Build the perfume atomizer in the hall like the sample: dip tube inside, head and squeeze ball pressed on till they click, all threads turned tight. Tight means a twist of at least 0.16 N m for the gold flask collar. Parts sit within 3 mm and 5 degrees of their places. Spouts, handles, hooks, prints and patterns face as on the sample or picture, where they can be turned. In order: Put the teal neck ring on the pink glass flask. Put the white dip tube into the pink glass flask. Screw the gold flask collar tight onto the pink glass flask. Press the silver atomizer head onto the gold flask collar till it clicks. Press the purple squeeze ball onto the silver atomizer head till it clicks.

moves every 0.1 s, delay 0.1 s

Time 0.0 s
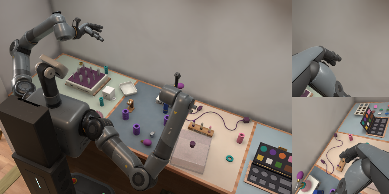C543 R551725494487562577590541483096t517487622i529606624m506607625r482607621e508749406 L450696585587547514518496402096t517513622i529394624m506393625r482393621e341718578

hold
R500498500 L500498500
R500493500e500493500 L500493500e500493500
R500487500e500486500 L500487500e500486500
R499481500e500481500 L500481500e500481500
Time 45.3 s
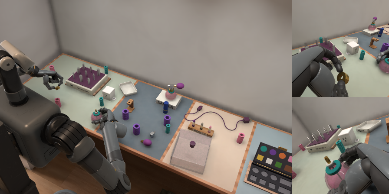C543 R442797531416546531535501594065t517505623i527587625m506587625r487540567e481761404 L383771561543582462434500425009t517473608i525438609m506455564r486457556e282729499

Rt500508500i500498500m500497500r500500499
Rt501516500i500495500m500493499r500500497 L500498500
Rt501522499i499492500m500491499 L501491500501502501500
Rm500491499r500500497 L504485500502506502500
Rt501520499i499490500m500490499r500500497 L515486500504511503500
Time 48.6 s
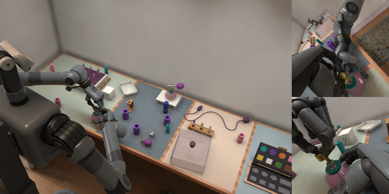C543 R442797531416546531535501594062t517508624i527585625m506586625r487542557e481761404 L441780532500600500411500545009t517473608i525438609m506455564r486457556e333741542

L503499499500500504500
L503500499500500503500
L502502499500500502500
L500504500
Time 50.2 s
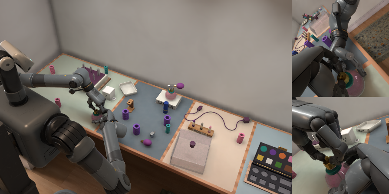C543 R442797531417546531535500594062t517508624i527585625m506586625r487542557e481761404 L442787531495600500411495545009t518473608i525438610m506455564r486457556e336742542

hold
hold
hold
hold
L499500500500500497500
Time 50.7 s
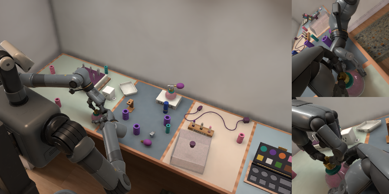C543 R442797531416546531535501594062t517508624i527585625m506586625r487542557e481761404 L442787531494600500411495545009t518473608i525438610m506455564r486457556e336742542

L498501500500502494500t502486493i499514492
L499501500500508496500t502485493i499515491
L500501500500516499500
L501501500500527500500i499516491
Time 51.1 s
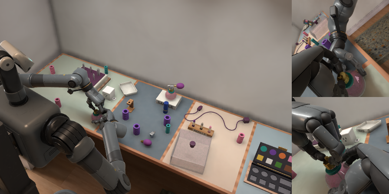C543 R442797531417546531535500594062t517508624i527585625m506586625r487542557e481761404 L442787531500600500414500552009t518472608i525438610m506455564r486457556e334742541

L501500500500537500500
L501500499500542500500
L501500499500543500500
L501500499500543500500
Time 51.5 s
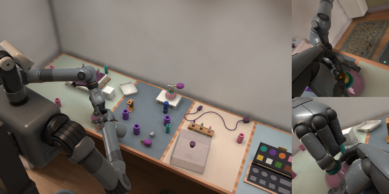C543 R442797531417546531535501594062t517508624i527585625m506586625r487542557e481761404 L443787531500600501453499588009t518472608i525438610m506455564r486457556e345738545

L501500499500541500500
L501499499500533500500
L500499499500523500500
L500499500500512500500
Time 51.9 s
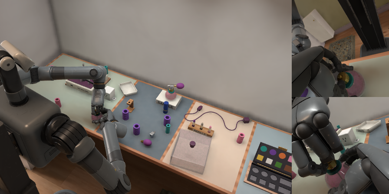C543 R442797531417546531535501594062t517508624i527585625m506586625r487542557e481761404 L443787530500600500504500600009t518472608i525438610m506455564r486457556e359735547

hold
L500500500500501500500
hold
hold
L500500500500509500500
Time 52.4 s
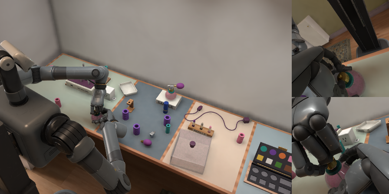C543 R442797531417546531535501594062t517508624i527585625m506586625r487542557e481761404 L443787530500600500511500599009t518472608i525438610m506455564r486457556e362735547

Rt500520498r500501499 L499500500500519500500
L499500499500532500500e526483502
L499500499500542501500e534465506
L499500499500547501500e537453506
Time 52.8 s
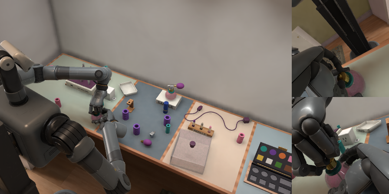C543 R442797531417546531535501594062t517508624i527585625m506587625r486543556e481761404 L442787530500600500537500593009t518472608i525438610m506455564r486457556e368732547

L499500500500548500500e536452502
L498500501500548500500e531454498
L497500501501547500500e527459495
L497500501501547500500e520472494
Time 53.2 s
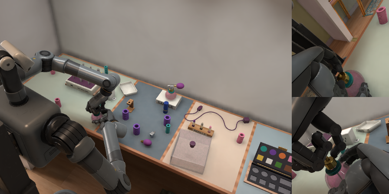C543 R442797531416546531535501594062t517508624i527585625m506587625r486543556e481761404 L442787529500600500589500546009t517472608i525438610m506455564r486457556e383712548

L497500502500546501500
L498500502500537501500e507487497
L498500501500526500500e507480497
L499500501500513500500
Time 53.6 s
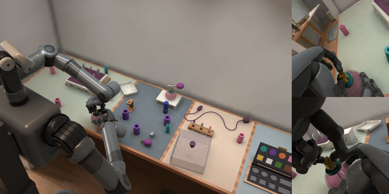C543 R442797531416546531535501594062t517508624i527586625m506587625r486543556e481762404 L441787529500600500599500484009t517472608i525438610m506455564r486457556e389703546

L499500501500504500500
hold
Li499516490
Lt503489496i499513493
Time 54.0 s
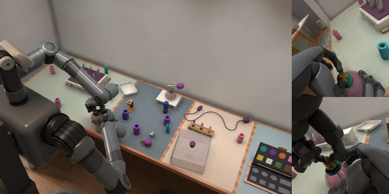C543 R442797531416545531535501594062t517508624i527586625m506587625r486543556e481761405 L441787530500600500596500471009t517472608i525438610m506455564r486457556e390699546

L500501500t501496499i500505498
L501502500500498500500t500501500i500499500
L500502500t500501500i500498500
L500502500500497500500t500502500i500497500
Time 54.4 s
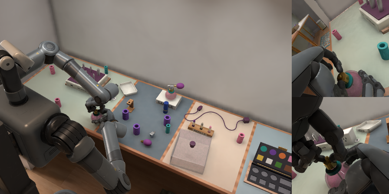C543 R442797531416546531535501594062t517508624i527586625m506587625r486543556e481761405 L441787530500600500596500472009t517473608i525438610m506455564r486457556e390699546

L500501500500490500500t500503500i500497500
L501501499499480500500t501506501i501494500m500500502r500501502
L502500499499467500500t501506501i501495499m500501505r500501505e498505501
L502500499500456500500t501503500m500502507r500501505
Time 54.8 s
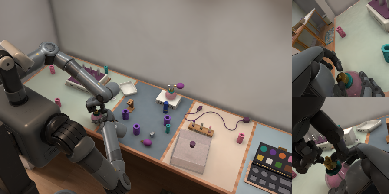C543 R442797531416546531535501594062t517508623i527586625m506587625r486543556e481761404 L441787529500600500599500486015t517476608i526434610m506455564r486457557e390701546

L502499499500450500500t500498499i500499499m500501507r500501505
L502499500500449499500m500500506r500501505e481507510
L502499502500449499500r500501504
L502499502499449500500r500501503e473500512
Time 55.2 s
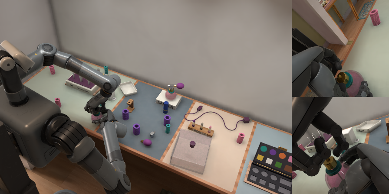C543 R442797531416546531535501594062t517508623i527585625m506587625r486543556e481761404 L442787529500600501585500553017t517477608i526430609m506457572r487459563e385704548

L501500502499449500500m500500501
L501500502500449499500r500500501e463496513
L500500502500449499500
L500499502499449499500e457489510
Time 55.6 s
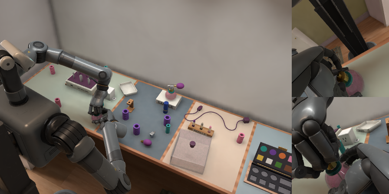C543 R442797531416546531535501594062t517508623i527585625m506587625r486543556e481761404 L442788530499600501525499597016t517476607i526431609m506457574r487460566e372704553

L500500502499449499500
L500500502500450499500
L500500502500455499500e471477501
L499500502500460499500
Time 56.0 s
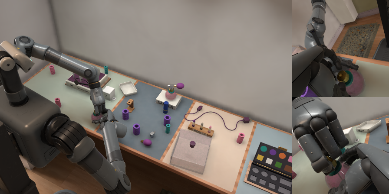C543 R442797531416546531535501594062t517508623i527585625m506587625r486543556e481762404 L442788531499600500452499588016t517476607i526430609m506457575r487460566e355698556

L500500502501465499500
L500500501501473499500e504466495
L499499500500480499500e499481497
L498500499499482500500e485508501
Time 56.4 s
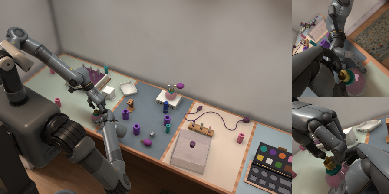C543 R442797531416546531535501594062t517508623i527585625m506587625r486543556e481761404 L443788532499600501415499552016t517476607i526430609m506457575r487459566e352685555

L498501498499482500500
L498501500500482500500
L498501501500475500500
L498502500500464500500
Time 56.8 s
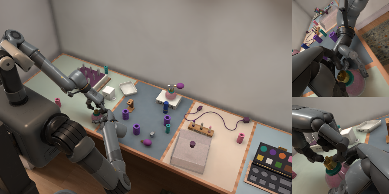C543 R442797531417546531535501594062t517508623i527585625m506587625r486543556e481761404 L442787531499600500404499528016t517476607i526430609m506457575r487459566e344693556

L498502500501455500500
L499500501501451499500
L500500500501449499500e511539495
L500501499501449500500
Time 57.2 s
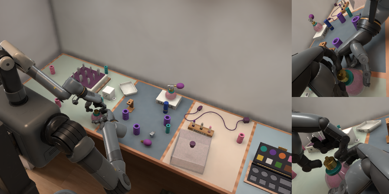C543 R442797531417546531535501594062t517508623i527585625m506587625r486543556e481761404 L441787532499600499405499467016t517476607i526430609m506457575r487459566e336713554

L499501498501449500500e534532495
L499501498501449501500e542529493
L499500497501454501500e542524492
L499500497501465501500
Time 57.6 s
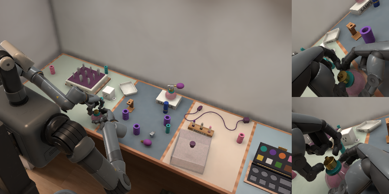C543 R442797531417546531535501594062t517508623i527585625m506587625r486543556e481761404 L441787532501600499454500411016t517476607i526430609m506457575r487459566e348726551

R500500500 L500500498501478501500
Rt502519498 L500500499501490501500
hold
hold
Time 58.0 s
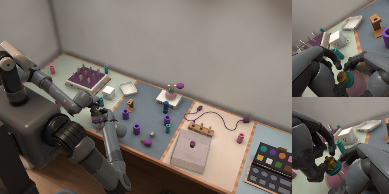C543 R442797531416546531535501594062t517508623i527585625m506587625r486543556e481762404 L441787531501600500489500401016t517476607i526430609m506457575r487459566e357733549

L501501499500501501500t500498500i500502500
L502501499500502501500t500495500i499505500
hold
L500500500500502500500t500501500i499505500
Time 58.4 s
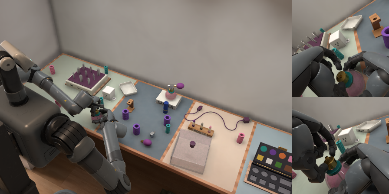C543 R442797531417546531535501594062t517508623i527585625m506587625r486543556e481762404 L441788531500600500488500401014t517475607i526432609m506457575r487459566e358733548

L500499501500509500500i500505500
L500500501499519500500i500501500e485484508
L501500501499533500500t501494498i500504497m500500499r500500499
L501500502499544500500t501488496i499508495m500500497r500500497
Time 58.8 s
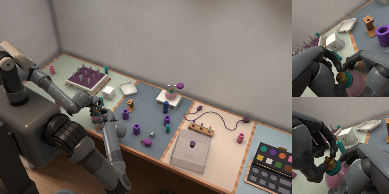C543 R442797531416546531535500594062t517508623i527585625m506586625r486543556e481761404 L441787531500600500474500403012t517476608i525437609m506457575r487459566e355729550

L501499502499550500500t502485495i499513493e462467509
L501499501499551499500m500500497r500500497
L501499501499551499500t502485495i499514493m500500497r500500497e474464504
L501499501499551500500m500500497
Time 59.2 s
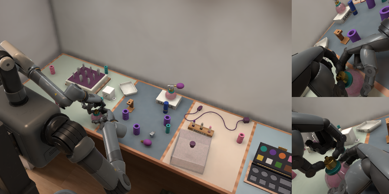C543 R442797531417546531535501594062t518508623i527585625m506586625r486543556e481762404 L442788531499600500418499443009t517473607i525438608m506457571r487459563e341717554

L501499501499550500500i499515492m500500497r500500497
L502498501498548499500m500500497
L502498501499536499500m500500497r500499497e526451503
Rt500520499i500490499m500489498 L502497502499523499500
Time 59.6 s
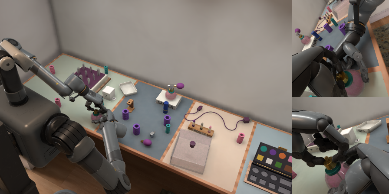C543 R442797531416546531535501594062t518508623i527585625m506586625r486543556e481761404 L442788531499600500401499513009t516472607i525437609m506456568r487459560e340700556

L501498501499516500500m500500497r500499498
L501498501500515500500e529465495
L501498503501514500500
L502498501501514500500m500499499r500499499
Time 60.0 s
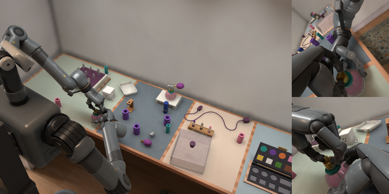C543 R442797531417546531535501594062t518508624i527586625m506587625r486543556e481761404 L442788531499600500409500542008t516472608i525437609m506456564r487458558e352683555

L502498499501517500500e499514503
Rt498518498 L500499498500526501500
L500498498499534501500e498539506
L500498498498540501500e512534503
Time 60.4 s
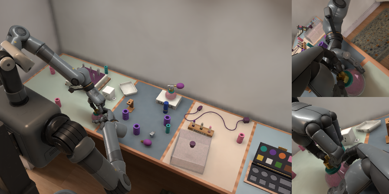C543 R442797531417546531535501594061t518509624i527586625m506587625r486543556e481762404 L442788531499600501424499565009t516472608i525437610m506456563r486457557e354687556

L501498497499546500500
L501499496499551500500e534521497
L501498497499552501500e542516493
L500498497500552501500
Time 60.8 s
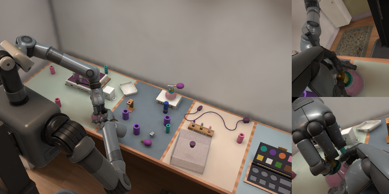C543 R442797531417546531535501594061t517508624i527586624m506587624r486543556e481761404 L442788530500600501478499598009t516472608i525437610m506455563r486457557e362699556

L499499497500552501500e541507488
L498499497500552501500
L498499498500552501500e535500486
L498499499500552501500e531493486
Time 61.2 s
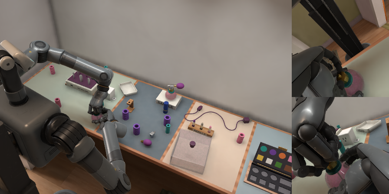C543 R442797531416546531535501594062t517508624i527586624m506587624r486543556e481761404 L442788530500600500552500586009t516472608i525437610m506455563r486457557e378703551

L498499499500551501500e528491486
L498500499500551501500
L497500500500551501500e514491492
L497500501500545501500
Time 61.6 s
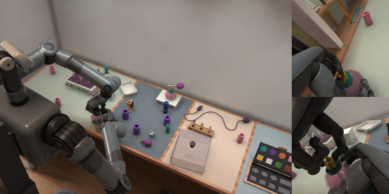C543 R442797531416546531535501594062t516508624i527586624m506587624r486543556e481762404 L442788529500600500597500526009t515472608i525438610m506455563r486457557e389701546

L498500501500534501500
L499500501500522500500t505486494
L499500501500510500500
hold
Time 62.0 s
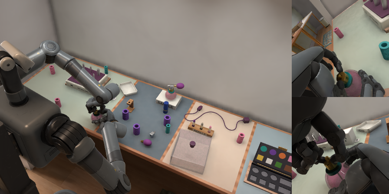C543 R442797531416546531535501594062t516508624i527586624m506587624r486543556e481762404 L441788529499600499596500473009t516472608i525438610m506455563r486457557e392698545

hold
hold
Le497505502
Le495513503
